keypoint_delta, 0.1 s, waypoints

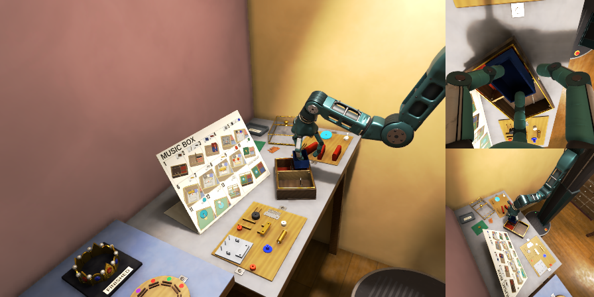R 262 643 1059, 2 100 -4, 38 -5 -92, 54, tips 0 -35 151, 33 19 152, -28 16 151. Base. Camera 734, -5 48 87, 99 10 0

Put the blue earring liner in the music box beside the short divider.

R502534500479503552524496445t500464501i499500500m456526498
